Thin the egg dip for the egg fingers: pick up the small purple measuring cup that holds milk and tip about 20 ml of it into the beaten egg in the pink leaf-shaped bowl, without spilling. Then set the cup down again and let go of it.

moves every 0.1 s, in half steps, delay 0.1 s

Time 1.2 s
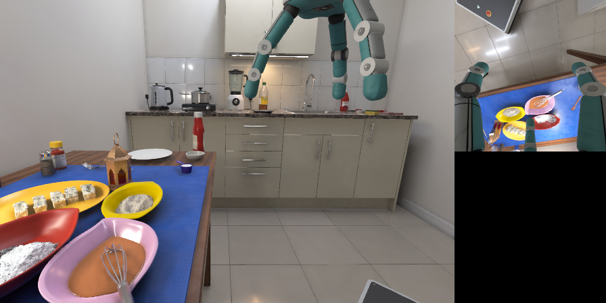C514 R524496326500600500431500428142t500418647i571541647m429541647e546434336

hold
R497500507500498500500t500504500i497498500m503498500
R491500518500496500500t500505500i496497500m504498500
R483500536498492500500t500508500i493496500m507496500
R472500556496488501500t500509500i492496500m508496500
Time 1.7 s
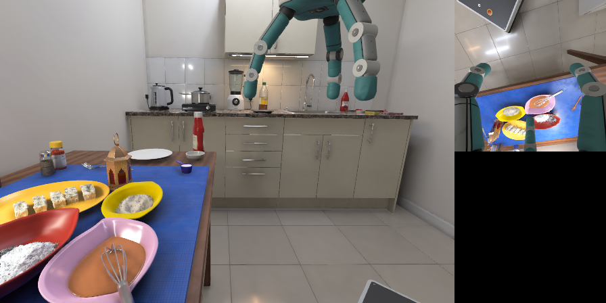C514 R523496328500600500432500427141t500422647i568539647m432539647e546434338

R462500577496484501500t500510500i491495500m509495500
R455500592496480501500t500508500i491495500m509495500
R452500599496480503500t500506500i491495500m509495500
R452500599494480503500t500505500i491495500m509495500
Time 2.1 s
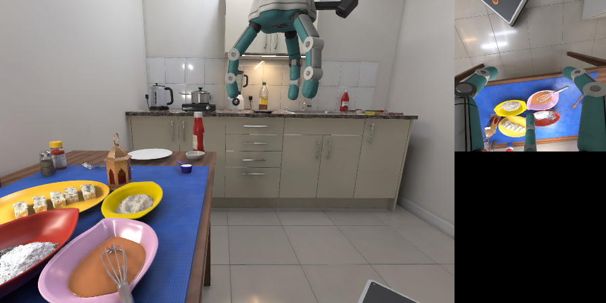C514 R514496346500600496442497418115t500434647i557533647m443533647e539434352

R452500597494478503500t500505500i491495500m509494500
R450500599496478501500t500507500i491495500m509494500
R450498599496478501500t500508500i491494500m509494500
R452498597496478503500t500508500i490494500m510495500
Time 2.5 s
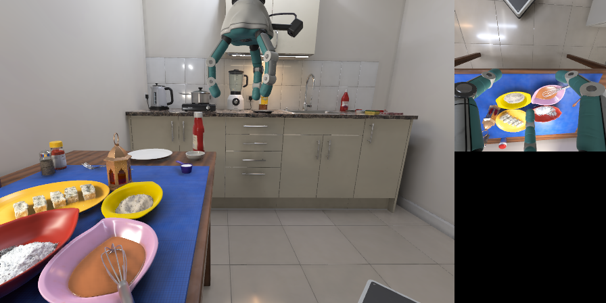C514 R503496367500600492456493410094t500441647i546527647m454526647e530434372

R452498597496480503500t500508500i490494500m510495500
R452500597496480501500t500508500i496498500m504498500
R450500599496478501500t500508500i496498500m504497500
R450500599496478503500t500509500i497498500m503498500
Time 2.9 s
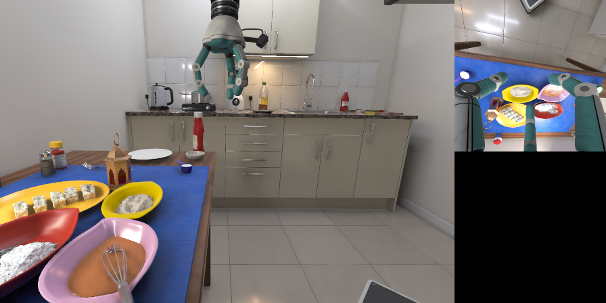C514 R493495388500599488471489405074t500451647i537521647m463522647e519434392

R452498599496480503500t500505500
R452498597496480503500t500505500
R452498597496478501500t500503499i495498499m505497499
R452498597496478501500t500508498i490494497m510494497
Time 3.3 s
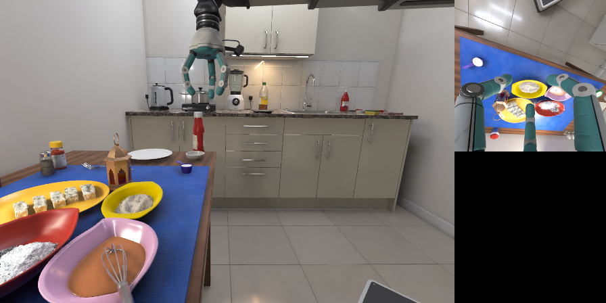C514 R482495409501599485487485402065t500458647i534520647m466520647e508434412

R450498599496480503500t500501499i499500499m501499499
R452498599496480503500t500500501i503502500m497502500
R452498597496478501500t500498501
R450498597496478501500i503502501m497502501
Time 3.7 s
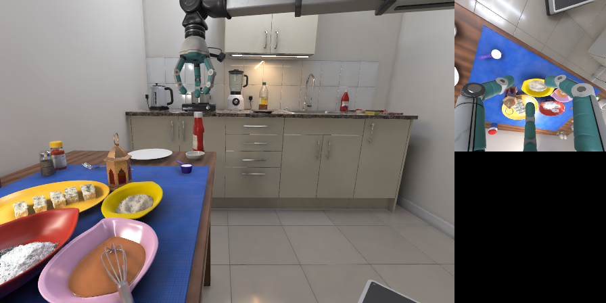C514 R471495430502598481503481402059t500461646i532518646m468518646e496434432

R453498593496480501500
R461498581496484501500
R469498561496488503500
R481498540498490502500
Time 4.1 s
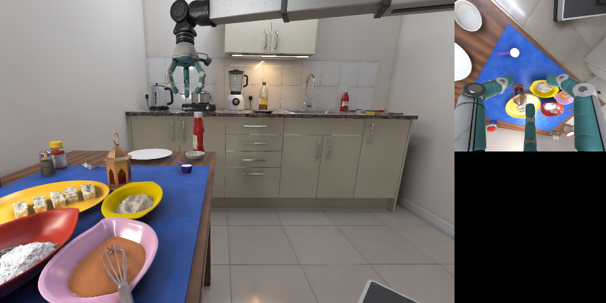C514 R462494448504598478516478404062t500461647i534520647m466519647e484434452

R492498520
R497500507
hold
R500500500
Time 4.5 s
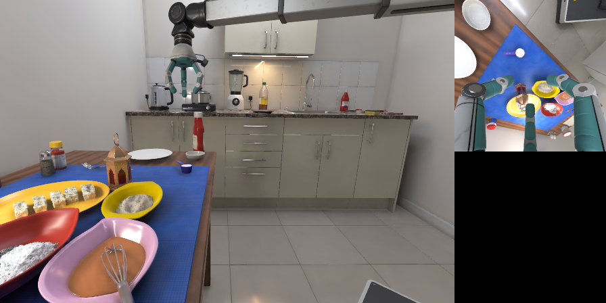C514 R460494452504597478520478405062t500461647i534520647m466519647e481434457

hold
R500502500
R500510500e498510500
R500522500e498522500
R500534500e498534500
R500544500e498540500
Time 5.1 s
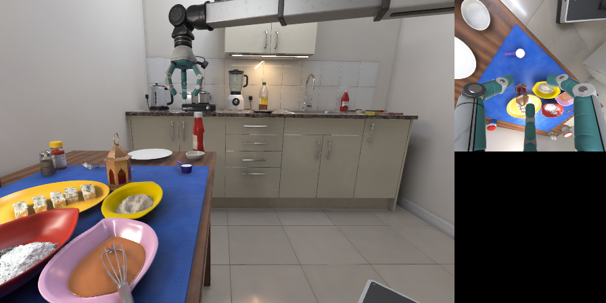C514 R460496452504597478520478405062t500461647i534520647m466519647e481437457

R500552500e500544498
R500556500e499544496
R500556500e500544498
R500558500e500544498
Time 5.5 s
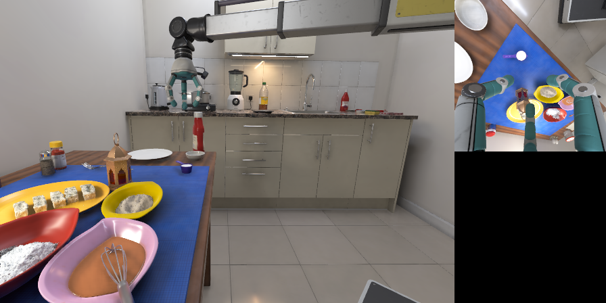C514 R460505452504598479520478404062t500461647i534520647m466519647e481446457

R500556500e500544500
R500554500e498544500
R500558502e500544500
R500556502e500544500
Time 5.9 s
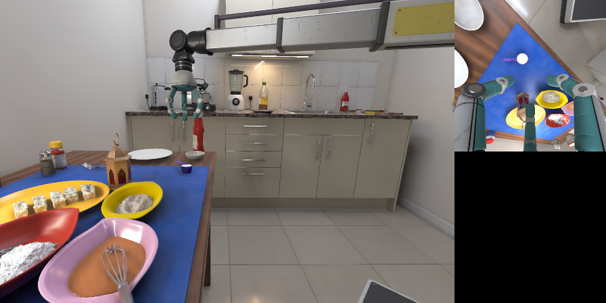C514 R460516452504598479520479404062t500461647i534520647m466519647e481456457

R500556500e500544500
R500556500e500544500
R500554500e500544500
R500554500e500544500
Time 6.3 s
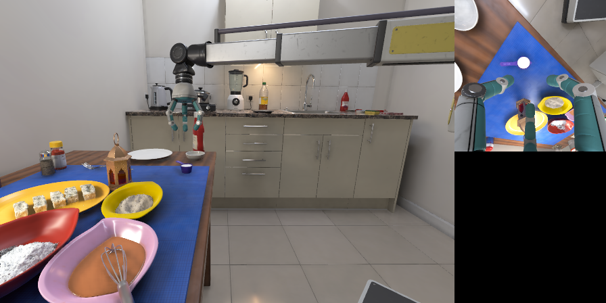C514 R460526452504598479520479404062t500461647i534520647m466519647e481466457

R500556500e500544500
R500554500e500544500
R500556500e500544500
R500552500e500544500
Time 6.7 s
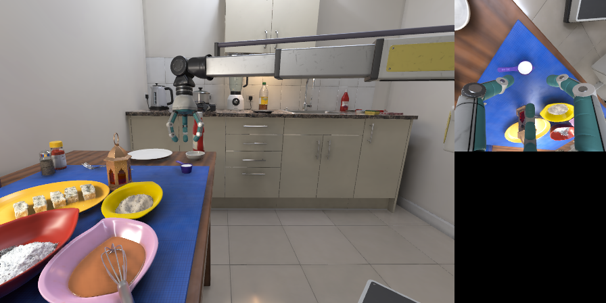C514 R460536452504598479520479404062t500461647i534520647m466519647e481476457

R502544500e499544504
R502530500e499532504
R500514500e498514502
hold
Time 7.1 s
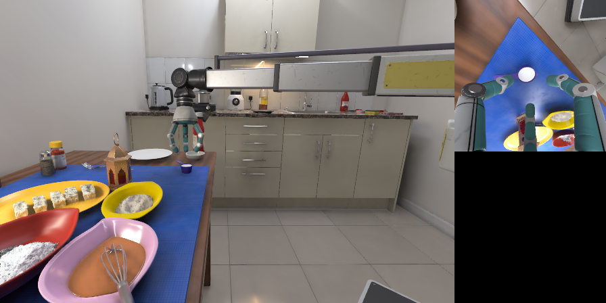C514 R460545452504597478520478405062t500461647i534520647m466519647e481485457

hold
hold
R503500495500502500500
R505500493500504500500
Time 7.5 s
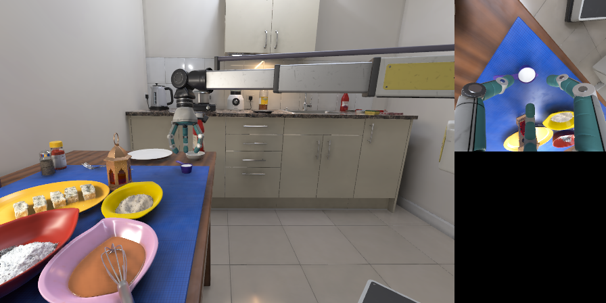C514 R460545452504597478519478404062t500461647i534520647m466519647e481485457

R503500493
hold
R500500500
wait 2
R500510500e498510500
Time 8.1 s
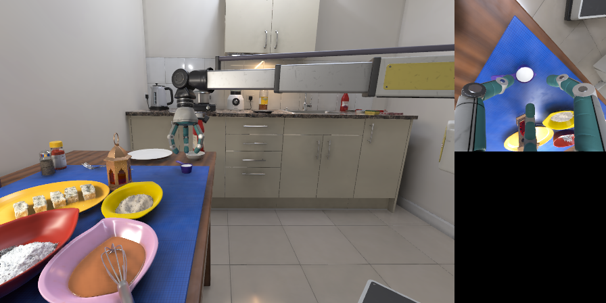C514 R460545451504597478518478404062t500461647i534520647m466519647e481485456

R500526500e498526500
R500544500e500540500
R500552500e500544498
R500554500e500546498
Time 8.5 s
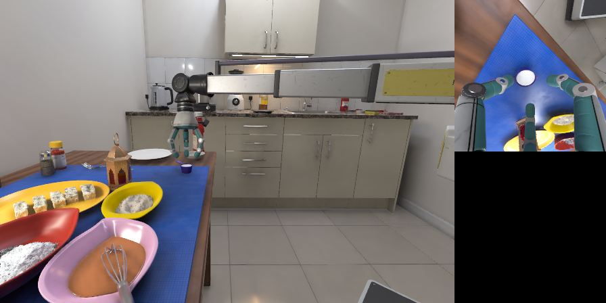C514 R460550451504598478518478404062t500461647i534520647m466519647e481490456

R500550500e498544500
R500538500e499540504
R500520500e499520504
hold
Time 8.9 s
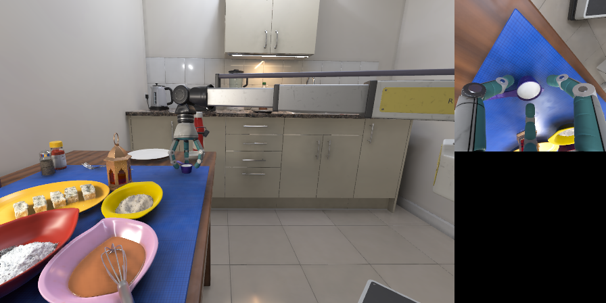C514 R460560451504598478518478404062t500461647i534520647m466519647e481500456

hold
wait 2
Rt500502500i499499500m502499500
Rt500503499i497498499m503498499
Rt500504499i495497499m505497499
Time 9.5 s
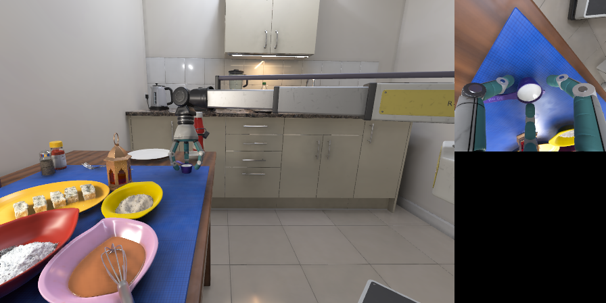C514 R460560451504597478518478404061t500462647i533519647m467519647e481500456

Rt500502500i498499500m502499500
Rt500504501i497498501m503498501
Ri497498501m503498501
Rt500504500i496498500m504498500
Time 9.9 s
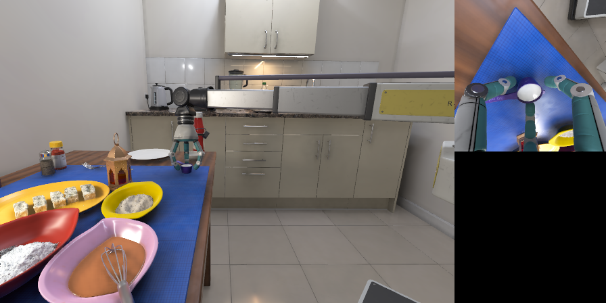C514 R460560451504597478518478404053t500466647i530517647m470517647e481500456

Rt500505500i495497500m505497500
Rt500506500i495497500m505497500
Rt500505500
Ri495497500m502499500
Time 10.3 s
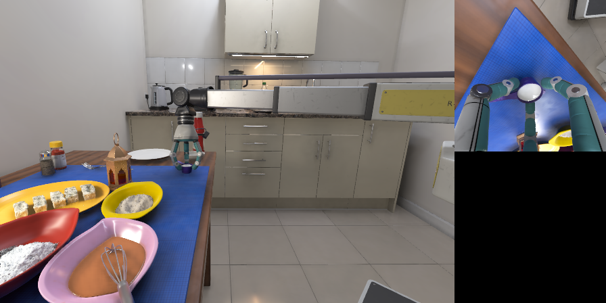C514 R460560451504597478518478404041t500471647i525514647m475514647e481500456

Ri499499499m502499499
Rt500504499i495497498m506497498
hold
Rm505497498
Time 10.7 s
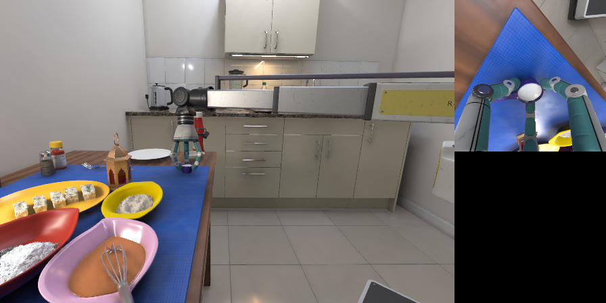C514 R460560451504597478518478404039t500472647i523513647m476514647e481500456

hold
hold
R500498502
R500486502e498486502
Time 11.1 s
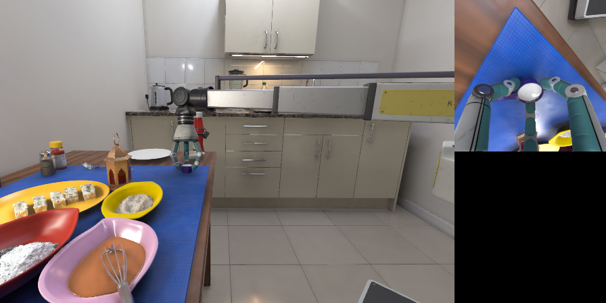C514 R460560451504597478518478404038t500473647i524513646m477514646e481500456

R500470500e498470500
R500454500e498460502
R500450500e498456502
R500452500e498454500
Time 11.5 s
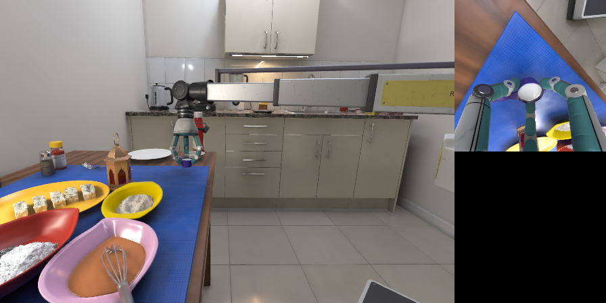C514 R460554451504597478518477404038t500473647i524513646m477514646e481495456

R500462500e500464498
R500482500
hold
hold
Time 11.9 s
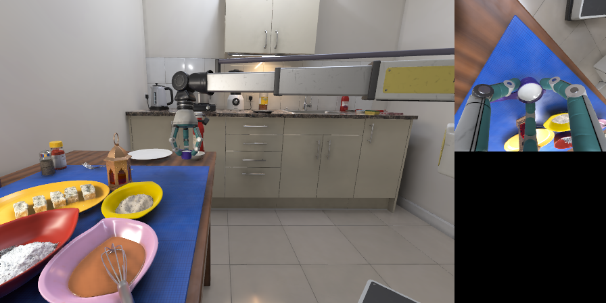C514 R460547451504597478518478404038t500473647i524513646m477514646e481487456

Rt500504498i496498499m503497499
hold
hold
R499498496
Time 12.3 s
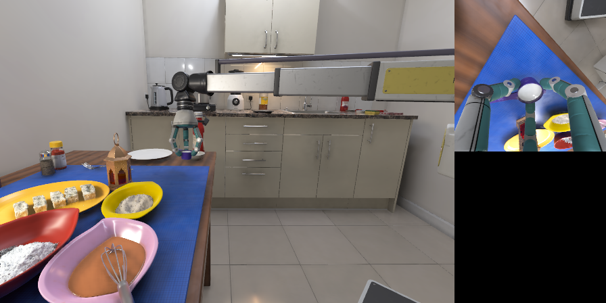C514 R460548451504597478518478404038t500473646i523513647m476514647e481488456

R500500492502500500500
R499500484
R498500478502500500500
R496500468
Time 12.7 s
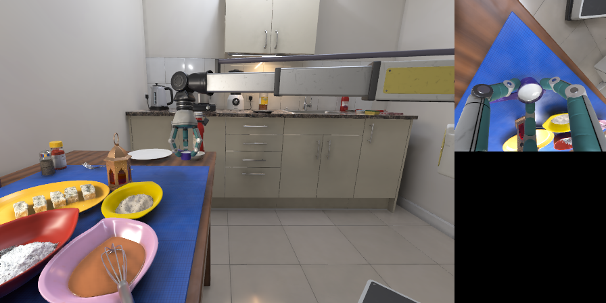C514 R460548449504598479518478404038t500473646i523513647m476514647e481488454

R496500460
R494500450
R493500442
R493500432
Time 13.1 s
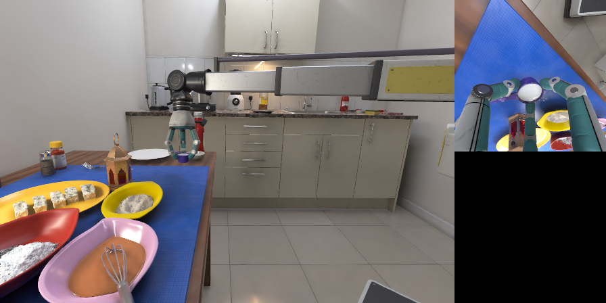C514 R459548439504598479518479404038t500473646i523513647m476514647e480488447

R494500426
R492500420
R490500416
R489500414
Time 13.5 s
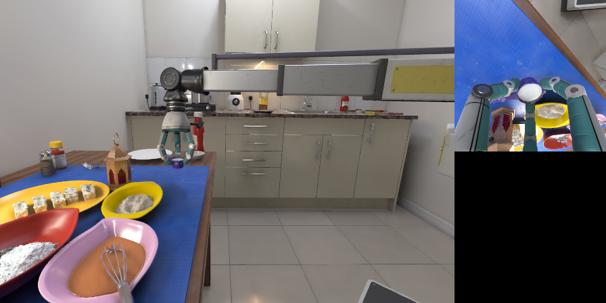C514 R457548423504598480518479404038t500473646i523513647m476514647e479488433

R491500414
R491500414
R491500414
R491500414
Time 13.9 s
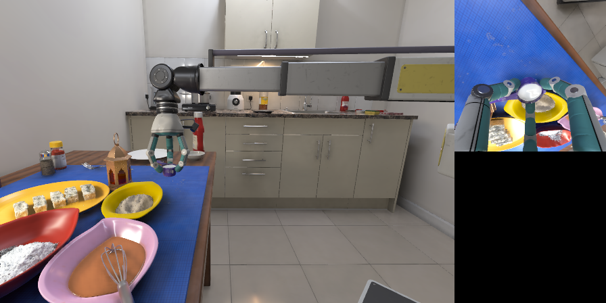C514 R455548404504598480518479404038t500473646i523513647m476514647e478488416

R491500414
R489500414
R489500414
R491500414
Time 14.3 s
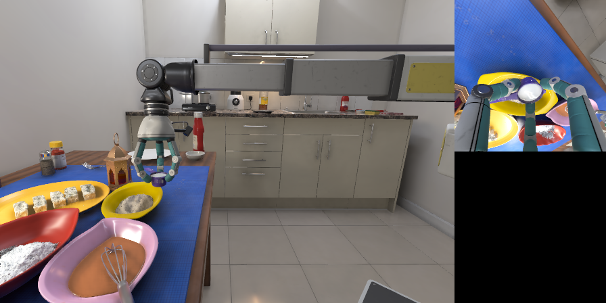C514 R454548386504598480518479404038t500473646i523513647m476514647e476488400

R492500416
R492500416
R491500414
R491500414
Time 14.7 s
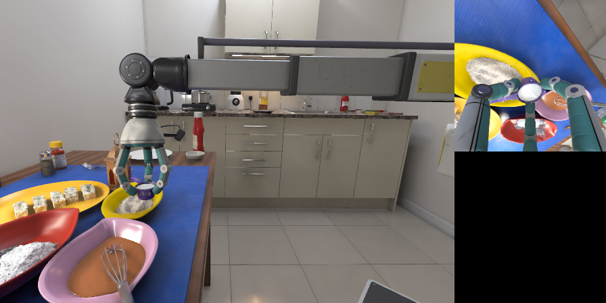C514 R452548367504598480518479404038t500473646i523513647m476514647e474488383

R491500414
R492500418
R491500422
R492500430
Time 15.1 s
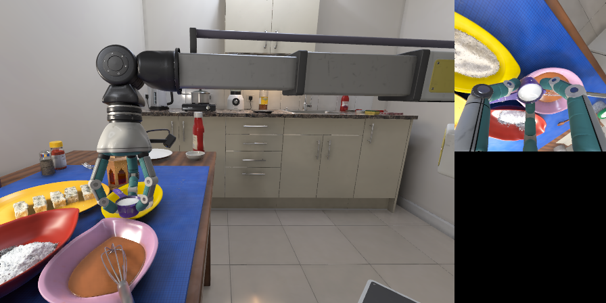C514 R450548349504598480518479404038t500473646i523513647m476514647e472488367

R494500436
R494500446
R495500454
R497500464
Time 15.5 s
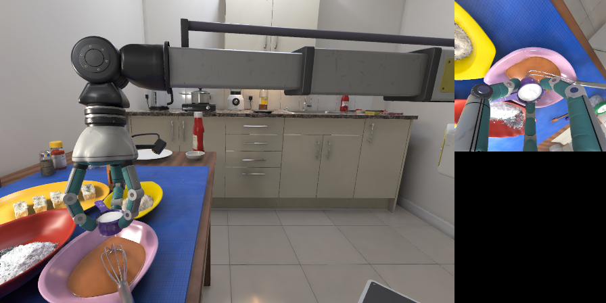C514 R449548336504598480518479404038t500473646i523513647m476514647e470488355

R499500472
R498500480
R498500490
R499500496
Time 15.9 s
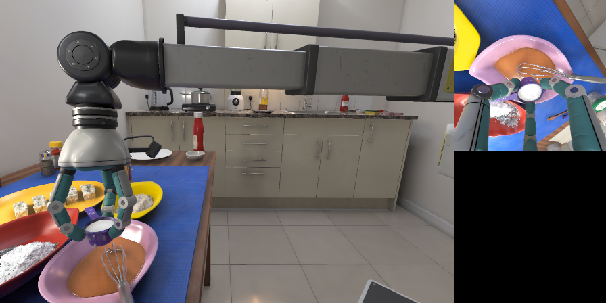C514 R448548330504598480518479404038t500473646i523513647m476514647e470488349

hold
hold
hold
hold
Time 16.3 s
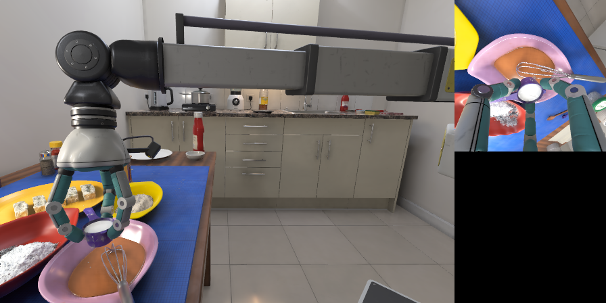C514 R448548330504598480518479404038t500473646i523513647m476514647e470488348

R500502500502500500500
R500502500506500501500
R500504500511500502500
R502504498515500503500
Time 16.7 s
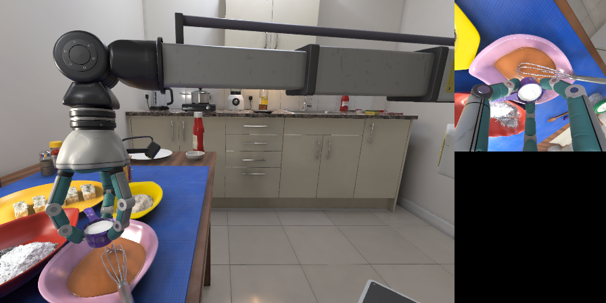C514 R448548330504598483518482403038t500473646i523513647m476514647e470488347

R502504498517500503500
R500502498519500504500
R500502498521500504500
R501500496523500504500
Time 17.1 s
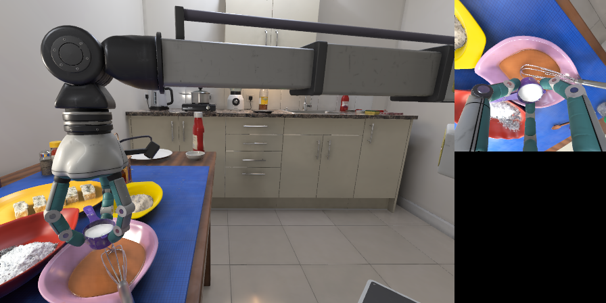C514 R448549330501600496518495402038t500473646i523513647m476514647e471488341

R501498496521500504500
R500496498521500504500
R502494498521500504500
R501494496521500504500
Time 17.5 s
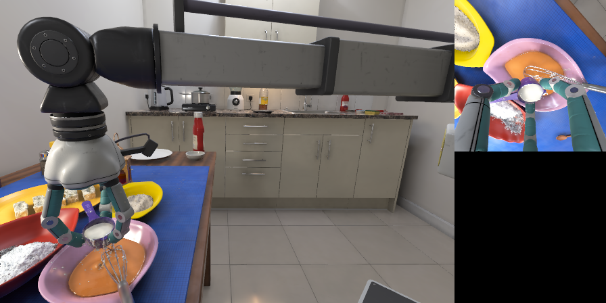C514 R448549330498599512518512402038t500473646i523513647m476514647e472488332

R502490498521500504500
R501490496521500504500
R501488496521500504500
R501486496521500504500
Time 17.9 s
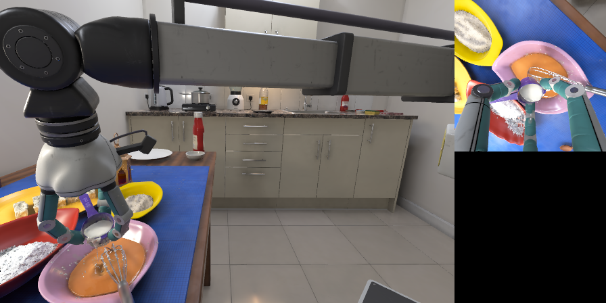C514 R448547330495596527518527405038t500473646i523513647m476514647e474488323

R501484496521500504500
R499482496523500504500
R499480496521500504500
R501480496521500504500
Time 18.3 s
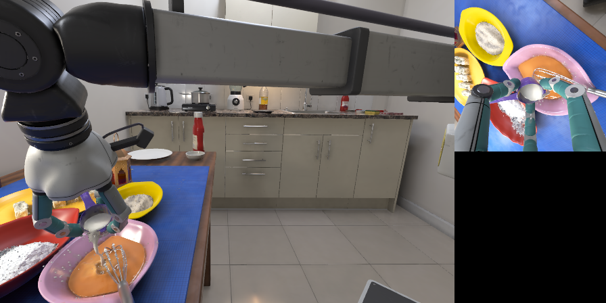C514 R448543329492590542517543411038t500473646i523513647m476514647e475488314

R504478497521500504500
R501476496521500504500
R501476494521500504500
R501474496521500502500
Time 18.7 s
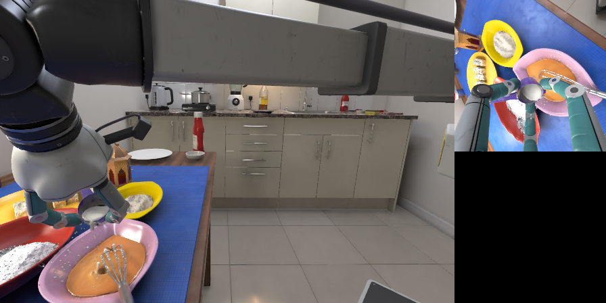C514 R448538329490582556515557419038t500473646i523513647m476514647e477488306

R501474496519500502500
R501478496517500503500
R500482498513500502500
R500488500508500500500
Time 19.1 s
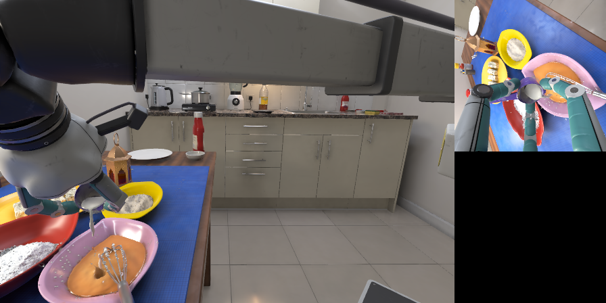C514 R448533328488574566514567427038t500473646i523513647m476514647e478488300

hold
hold
hold
hold
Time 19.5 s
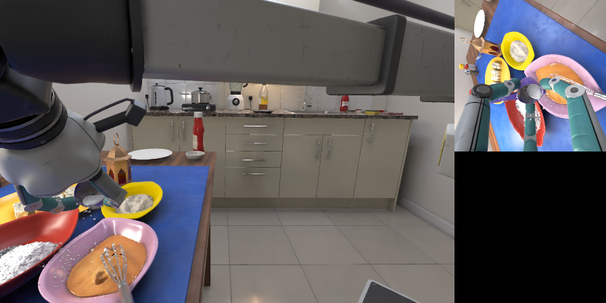C514 R448532328488572568514569429038t500473646i523513647m476514647e478488298

hold
hold
R500506500496500501500
R500514502490500500500
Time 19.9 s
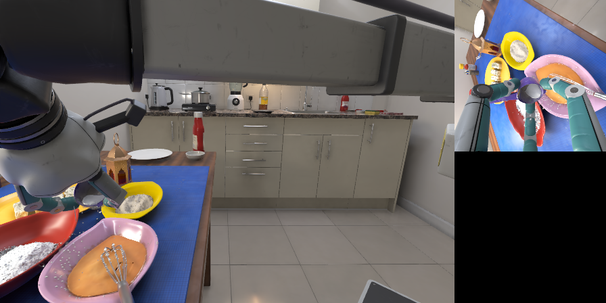C514 R448532328488573568514569429038t500473646i523513647m476514647e478488298

R499526506479500496500
R500536508470500494500
R498538509466500494500
R499536506466500494500
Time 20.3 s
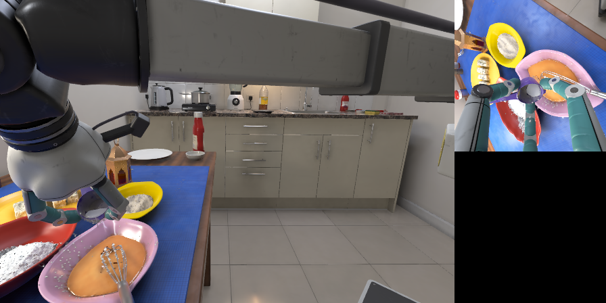C514 R448539329491583555515556418038t500473646i523513647m476514647e477488305

R499532506466500494500
R499528506466500494500
R500524508466500494500
R499520506466500494500
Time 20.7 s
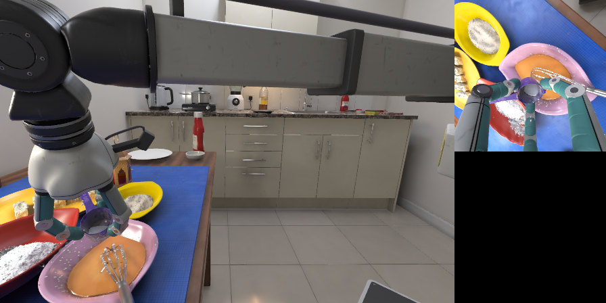C514 R448546330494594533517533407038t500473646i523513647m476514647e475488317

R499516506466500492500
R499512506466500492500
R499506506466500494500
R499502504466500494500
